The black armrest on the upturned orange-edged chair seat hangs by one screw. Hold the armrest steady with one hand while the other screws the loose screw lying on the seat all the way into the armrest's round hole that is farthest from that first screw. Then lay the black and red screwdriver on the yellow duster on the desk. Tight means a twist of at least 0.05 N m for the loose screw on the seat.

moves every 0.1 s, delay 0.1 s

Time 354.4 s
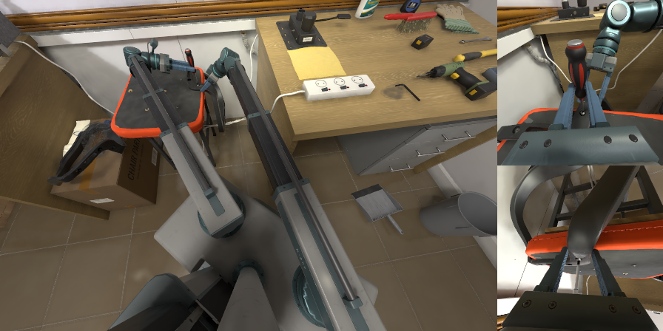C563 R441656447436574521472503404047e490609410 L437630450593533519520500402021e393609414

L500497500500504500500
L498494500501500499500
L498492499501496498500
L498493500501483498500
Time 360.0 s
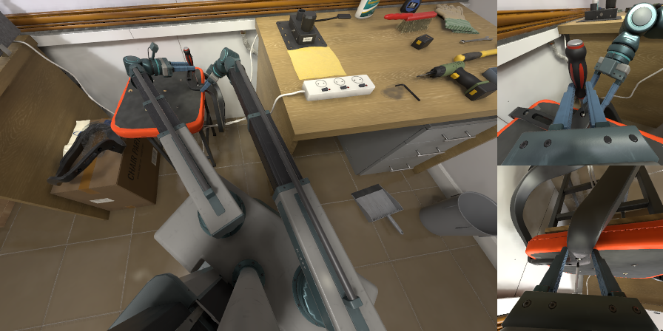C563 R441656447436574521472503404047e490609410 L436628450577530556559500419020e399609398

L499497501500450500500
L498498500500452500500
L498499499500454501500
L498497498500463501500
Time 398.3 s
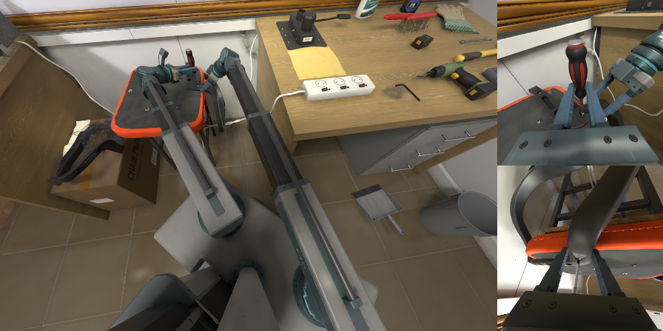C563 R441656447436574521472503404047e490609410 L437631451559533574579499438020e413609383

L501499498500531501500
L501498497500531501500
L501498497500530501500
L500498498500527501500
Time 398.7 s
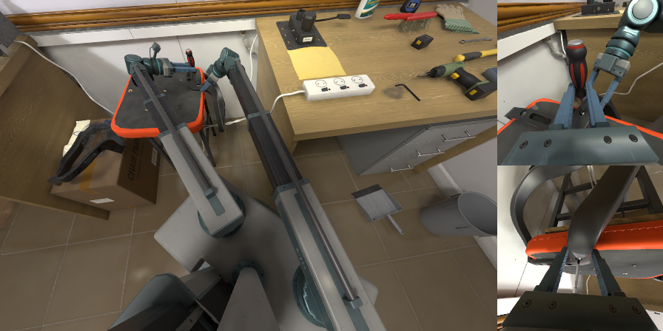C563 R441656447436574521472504404047e490609410 L437631450585533540543500410020e397609403

L500498498500522501500
L500498499500513500500
L500497499
L498494499501499499500
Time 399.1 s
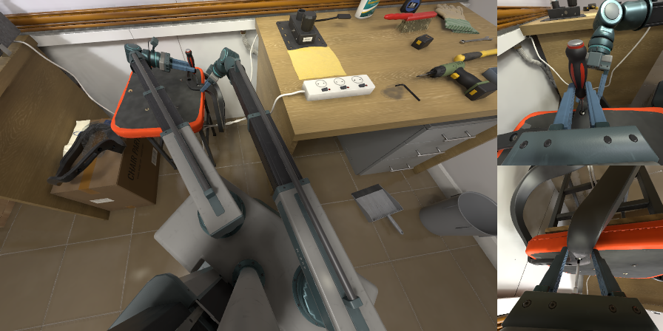C563 R441656447436574521472504404047e490609410 L437631450594533512513499401020e392609420

L497492499501495498500
L498493500501483498500
L500494501501469499500
L501496501500458500500
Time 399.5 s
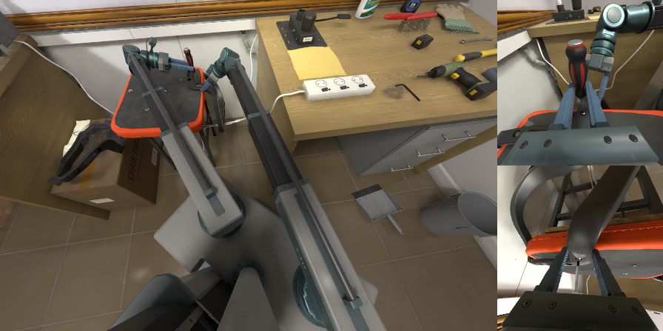C563 R441656447436574521472504404047e490609410 L436629450591530528529500404020e394609407

L500497501500451500500
L499497501500449500500
L498498501500449500500
L498499501499452500500
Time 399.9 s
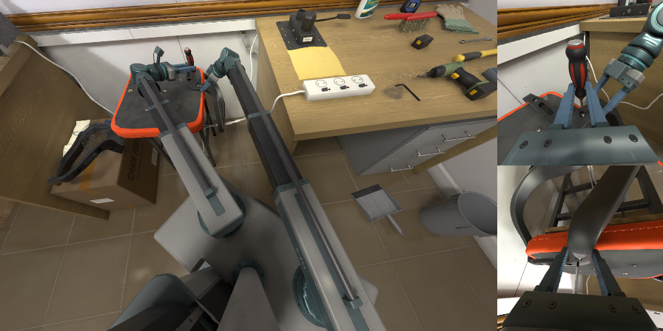C563 R441656447436574521472504404047e490609410 L437629451559530575579500438020e413609382

L497499500499456500500
L497497499500464500500
L499496498501473501500
L500497499500480501500
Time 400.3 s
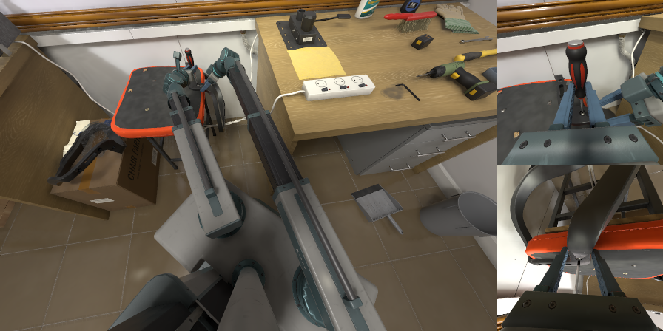C563 R441656447436574521472504404047e490609410 L435629451503531595600499497020e442609368

L500498500500485500500
L500498501500490500500
hold
hold
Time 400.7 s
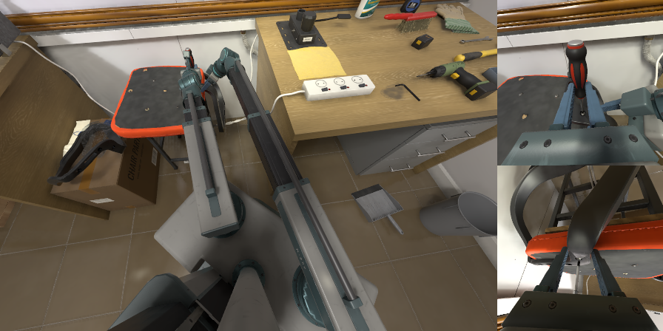C563 R441656447436574521472504404047e490609410 L435629451481531593598500520020e454609368

L500500499499500499500
L500501500
L500500500499500500500
L500500500499501500500
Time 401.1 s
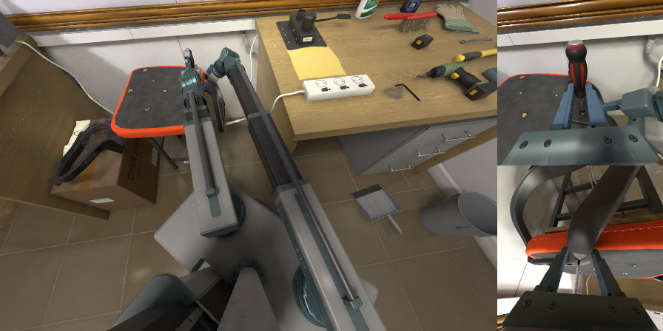C563 R441656447436574521472504404047e490609410 L435630451480532593598499521020e454609369

L500500500499502500500
L501500500499504500500
L501501500499507500500
L501501500499508500500
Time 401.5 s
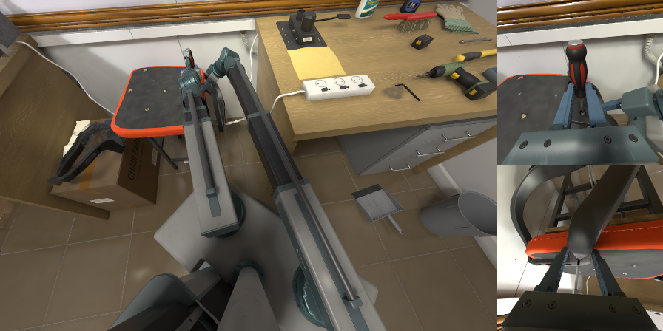C563 R441656447436574521472503404047e489609410 L435630451483532593598500518020e453609369

hold
hold
hold
L500501500499498500500
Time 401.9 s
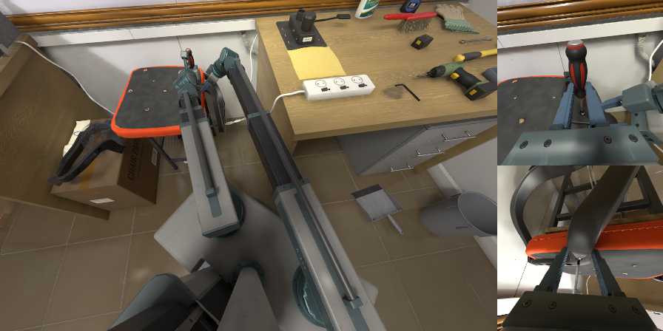C563 R441656447436574521472503404047e489609410 L435630452489533594599500511020e450609369

L500501500499495500500
L499499499499493500500
L500498499500493500500
hold
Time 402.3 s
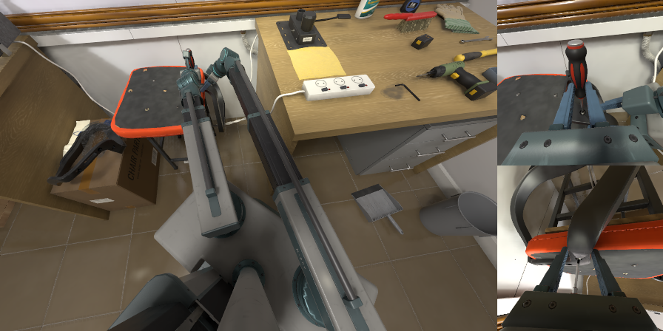C563 R441656447436574521472503404047e489609410 L435630452482533593598500519020e454609369

L500499500
hold
hold
L500500499499503500500
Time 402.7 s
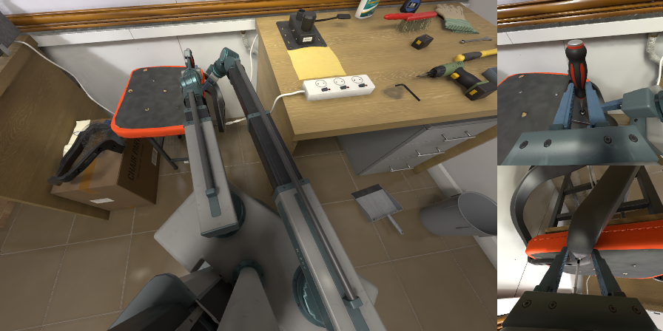C563 R441656447436574521472503404047e489609410 L435630452480533592598500521020e454609370

L501500499499506500500
L501500499499510500500
L501500499499513500500
L501500500499517500500
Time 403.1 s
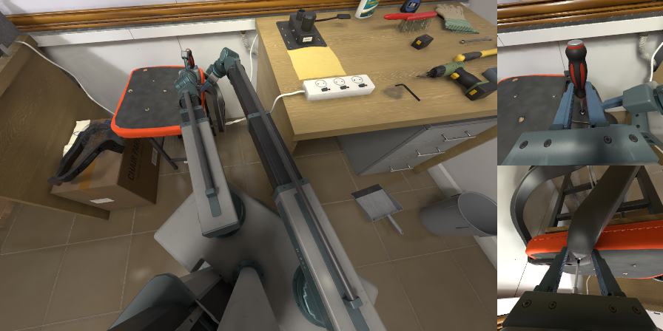C563 R441656447436574521472503404047e489609410 L435631452491533594599499510020e450609369

L502500500499521501500
L503500500499526501500
L503500499499530501500
L503499499500532501500
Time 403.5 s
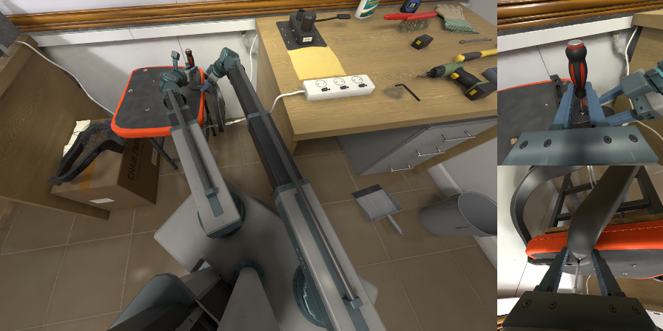C563 R441656447436574521472503404047e489609410 L436631452521534592597499478020e436609371

L503499499500533501500
L503499499500532501500
L502499498500532501500
L502499498501532501500
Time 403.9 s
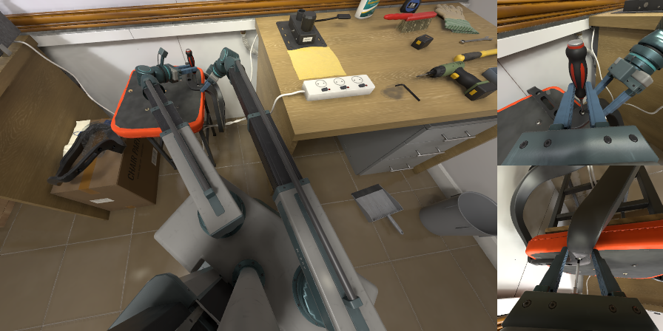C563 R441656447436574521472503404047e490609410 L437631451565534568572499431020e409609387

L502499497501532501500
L502498497501532501500
L501498497501531501500
L501498497501528501500
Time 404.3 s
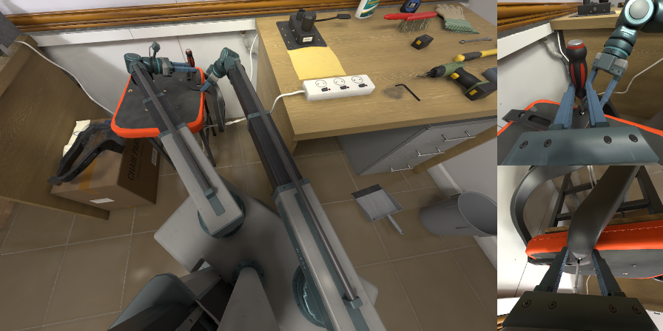C563 R441656447436574521472504404047e490609410 L437631450587533537539499408020e398609403

L500498498501523501500
L500498499501514501500
L500497499501505500500
L499494499501500499500
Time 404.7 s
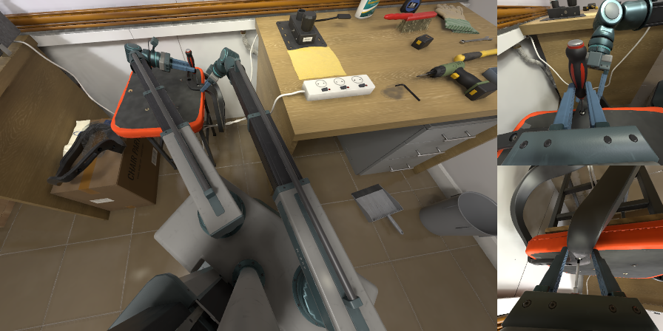C563 R441656447436574521472504404047e490609410 L437631450594533512513499401020e392609420

L498492499501496498500
L498492500501484498500
L500494501501470499500
L501496501500458500500
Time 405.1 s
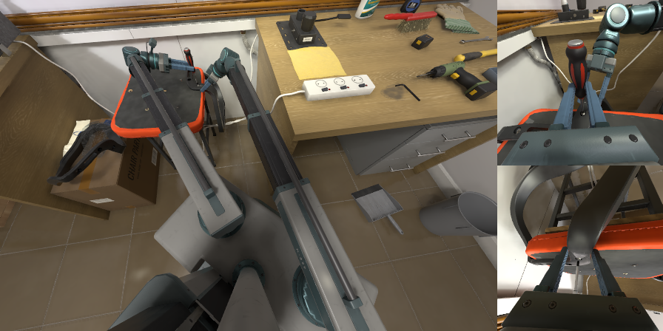C563 R441656447436574521472504404047e490609410 L437629450591531527529500404020e392609414

L499497501500451500500
L499497501500449500500
L499497501500450500500
L497498500500452500500
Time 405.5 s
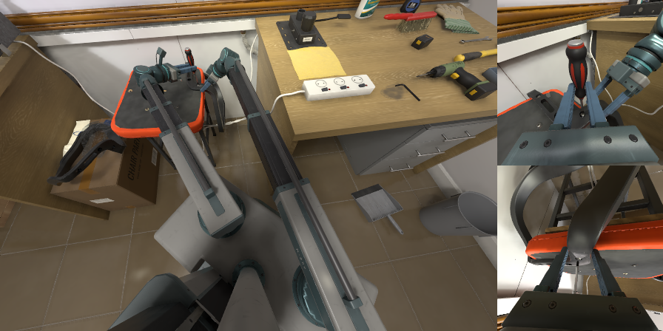C563 R441656447436574521472504404047e490609410 L436629451545531584588499453020e421609377

L497499499499454501500
L498498499500463501500
L499496499501473500500
L499496499501481500500
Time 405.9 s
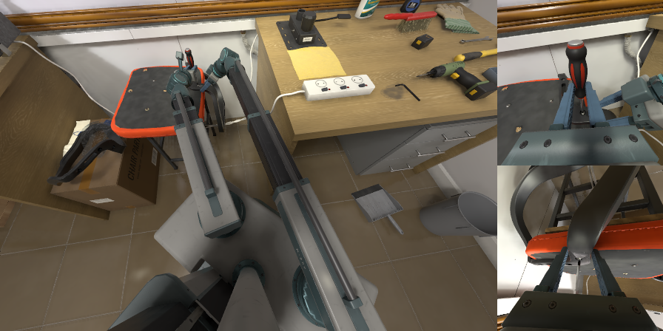C563 R441656447436574521472504404047e489609410 L435629451498532595600500503020e443609368

L500498500500486500500
L500499500499490500500
hold
hold
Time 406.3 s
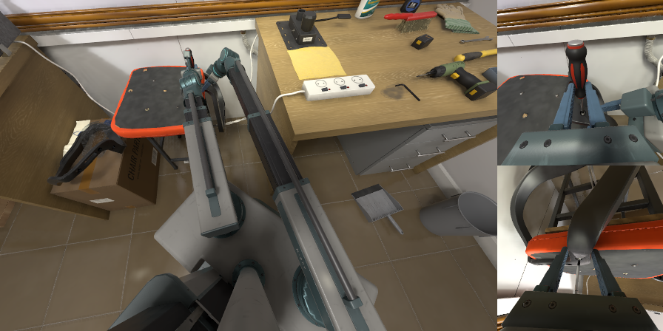C563 R441656447436574521472504404047e490609410 L435629451480531593598500521020e454609368

L500499500
L500500501499500500500
L500501500
L501500500499500500500
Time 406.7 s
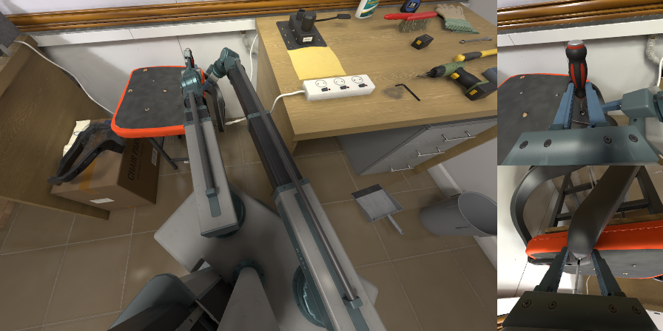C563 R441656447436574521472504404047e490609410 L435630451480532592598500521020e454609369

L501501500499501499500
L500502500498503499500
L501502500498506499500
L501502500498507500500
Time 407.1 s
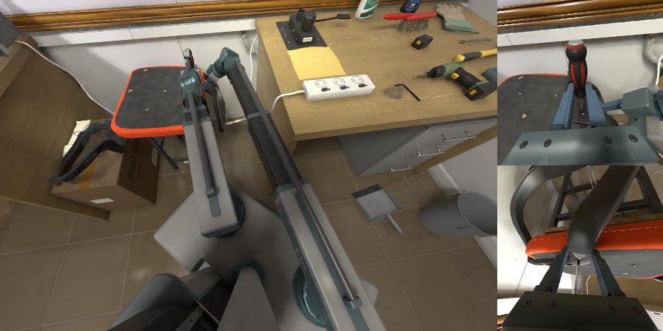C563 R441656447436574521472503404047e489609410 L435630452484533593598500517020e452609369

hold
hold
hold
L501499499500501500500
L501496498501500500500
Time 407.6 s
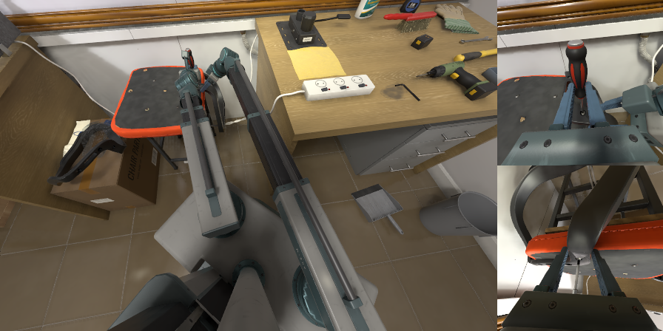C563 R441656451436574521473503404047e489610414 L435630455486533594599500515020e451610372

L500496498501495500500
L500497499500492500500
L501497500500494500500
hold
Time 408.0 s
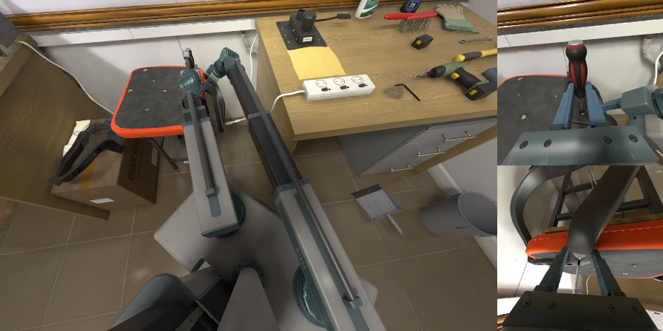C563 R441656447436574521472504404047e490609410 L435629451482532593598500519020e453609369

L500499499
L500500500499500500500
L500500500
L500500500499501500500
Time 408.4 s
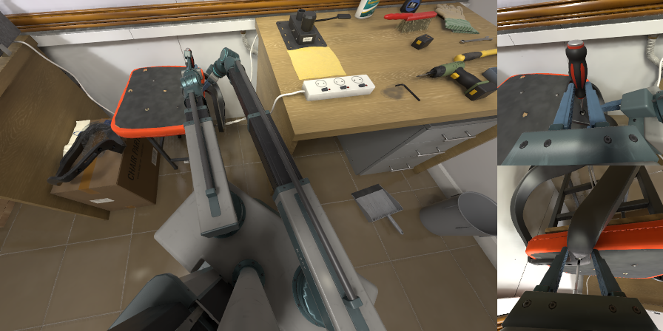C563 R441656447436574521472504404047e490609410 L435630451480532592598500522020e454609369

L500500500
L500501500499501500500
L500501500498504500500
L501501500499507500500
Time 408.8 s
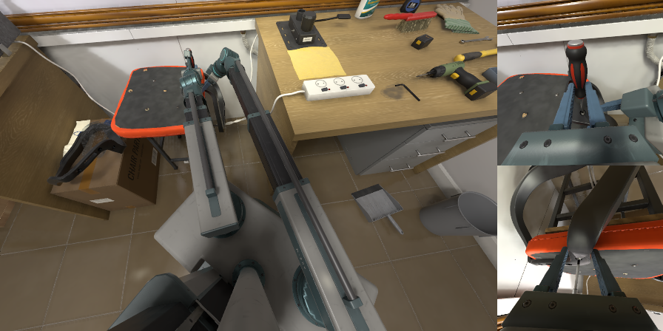C563 R441656447436574521472503404047e489609410 L435630452481533593598500521020e454609369

L501501500499506500500
hold
hold
hold
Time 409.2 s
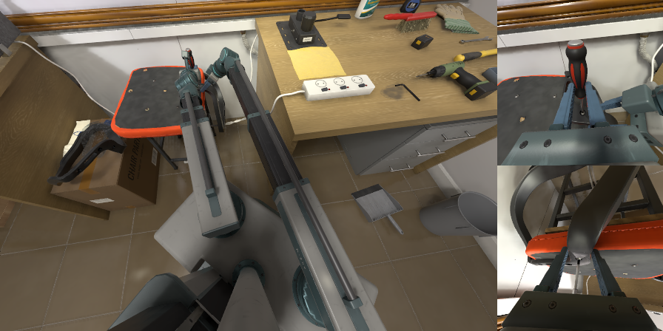C563 R441656447436574521472503404047e489609410 L435630452487533594599500514020e451609369

L500501500499499500500
L500500500499497500500
L500501500499495500500
L500500500499494500500
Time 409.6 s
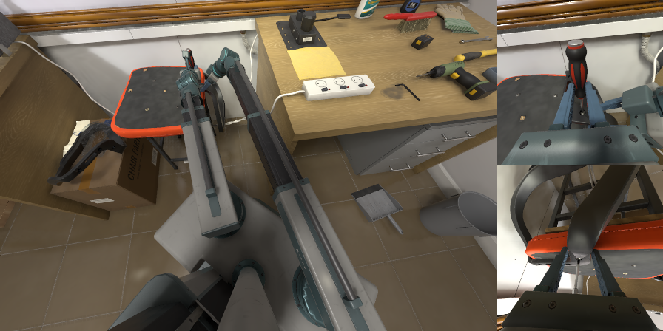C563 R441656447436574521472504404047e489609410 L435630452484533593599500517020e451609369

hold
hold
hold
L500500499499503499500
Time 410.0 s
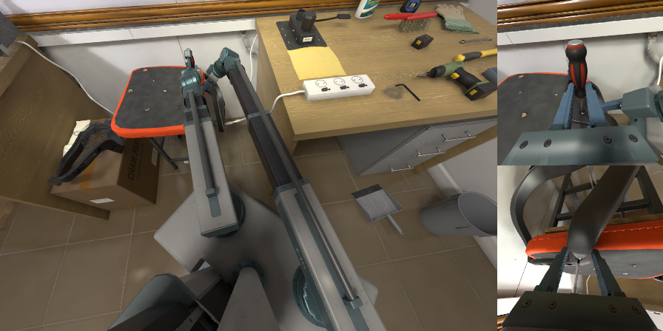C563 R441656447436574521472504404047e489609410 L435631452480533592598500521020e454609370

L500500500499506499500
L501500500499510500500
L501500500499513500500
L502500500499517500500
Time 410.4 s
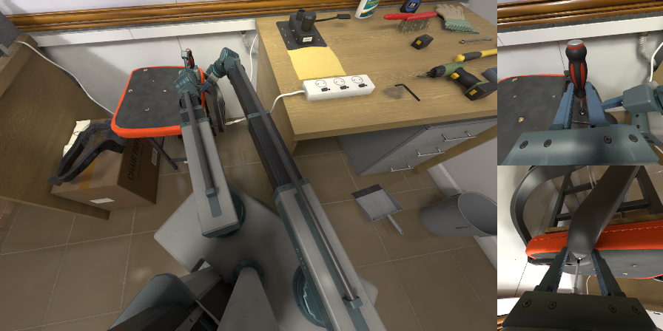C563 R441656447436574521472503404047e489609410 L435631452491534594599499510020e450609369

L502500500499522501500
L503500499499527501500
L503500499500530501500
L503499499500532501500
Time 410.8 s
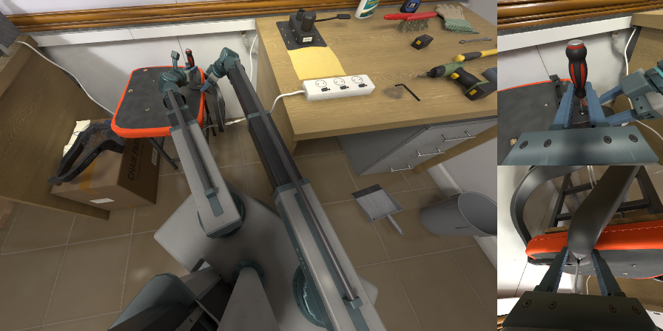C563 R441656447436574521472503404047e489609410 L436631452522534591597499477020e435609371

L503499499500533501500
L503499499500533501500
L502499498501532501500
L502499497501532501500
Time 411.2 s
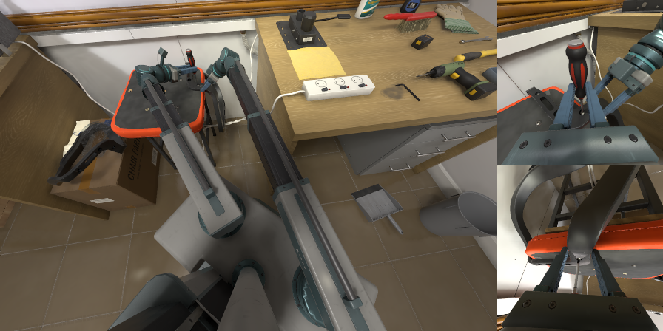C563 R441656447436574521472503404047e490609410 L437631451562534571576499435020e414609383

L502498497501532501500
L501498497501532501500
L501498497501531501500
L501498497501528501500
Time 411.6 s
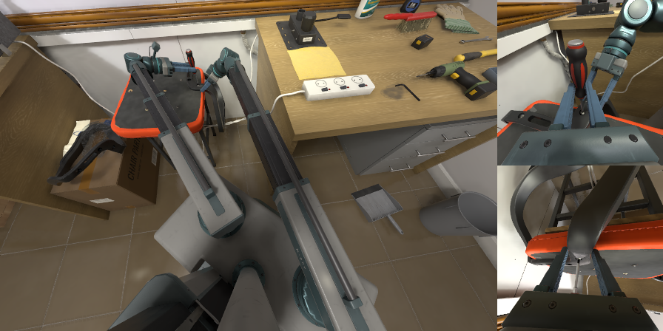C563 R441656447436574521472504404047e490609410 L437631450587534536538499408020e397609404

L500498498501524501500
L500498498501514500500
L500497499
L499494499502501499500
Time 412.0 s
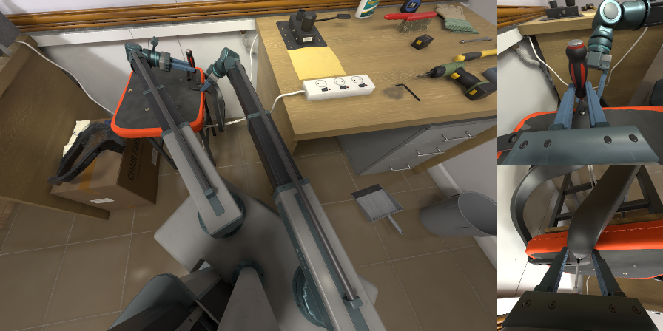C563 R441656447436574521472504404047e490609410 L437631450594533510511499401020e392609421

L498491499501498498500
L498492500501483498500
L499494501501467499500
L501495501500456499500
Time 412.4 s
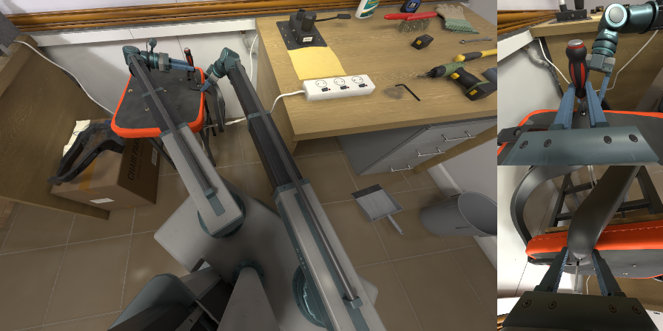C563 R441656447436574521472504404047e490609410 L437629450591531526527500404020e392609416

L500497502500450500500
L499497501500448500500
L498498501500450500500
L497498500500452500500
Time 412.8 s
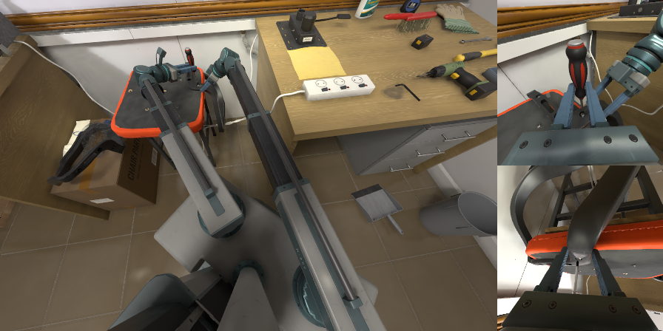C563 R441656447436574521472504404047e490609410 L436629451552531580584499446020e413609383

L497499499500455501500
L498497498500463501500
L499496499501473500500
L500497500501481500500
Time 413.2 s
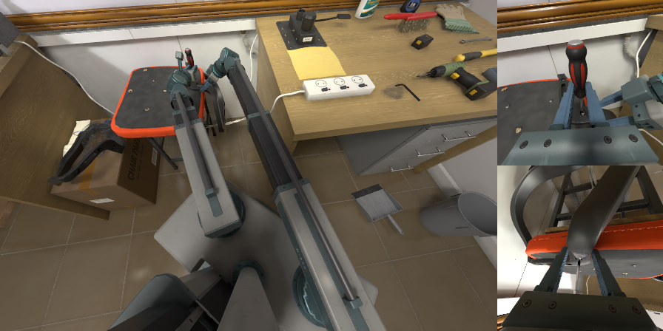C563 R441656447436574521472504404047e490609410 L435629451498531595600500502020e443609368

L500498500500486500500
L500499500500489500500
hold
hold
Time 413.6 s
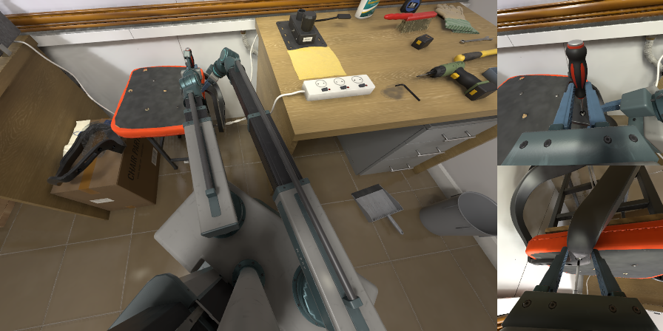C563 R441656447436574521472504404047e490609410 L435629451480531593598500521020e454609369

hold
L500499500499500500500
L500500500
L500500500499500500500
L500500500499500500500
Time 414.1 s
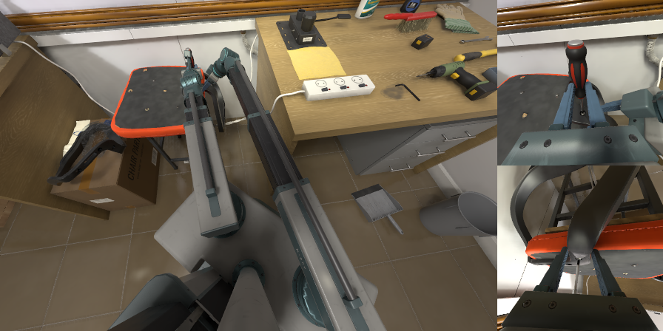C563 R441656447436574521472504404047e490609410 L435630451480532593598500521020e454609369

L500500500
L500501500499501500500
L500501500498505500500
L501501500499507500500
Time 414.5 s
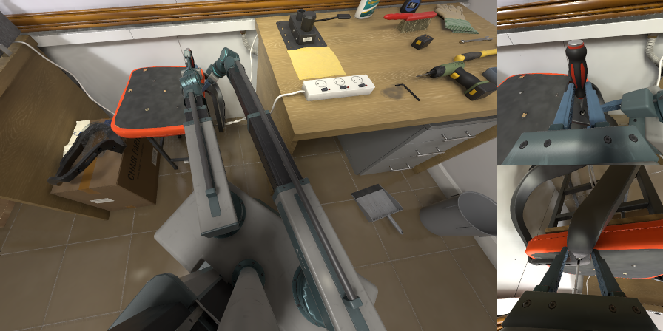C563 R441656447436574521472503404047e489609410 L435630452481533593598500520020e454609369

L501501500499505500500
hold
hold
hold
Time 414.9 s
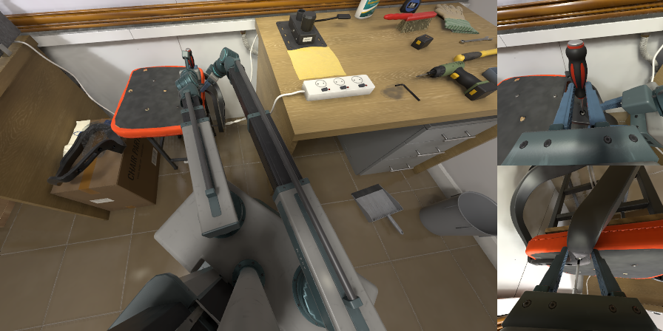C563 R441656447436574521472503404047e489609410 L435630452486533593599500514020e451609369

L500501500499499500500
L500500500499498500500
L500501500499496500500
L500501500499494499500
hold
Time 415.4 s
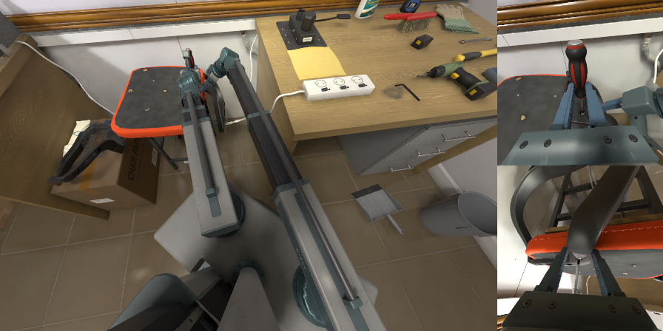C563 R441656447436574521472503404047e489609410 L435630452483533593598500518020e452609369

hold
hold
L501498499500500500500
L501496498501500500500
L500495498
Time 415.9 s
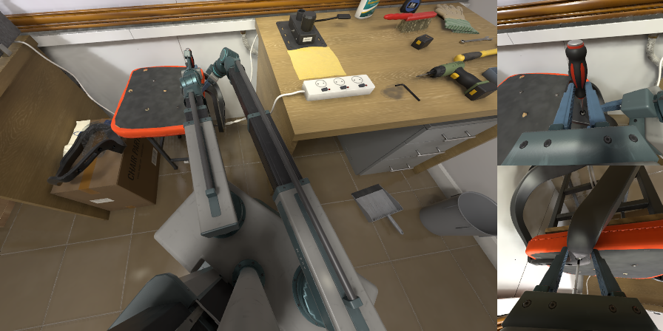C563 R441656447436574521472503404047e489609410 L435630452480533592598500521020e454609369

L500496499
hold
L501498500
L500499500
L500499500499500500500
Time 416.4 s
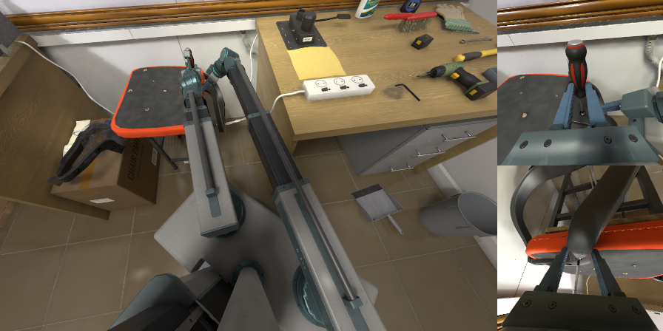C563 R441656447436574521472504404047e490609410 L435629451480532593598499521020e454609369

L500500500
L500500500499500500500
hold
L500499500499501500500
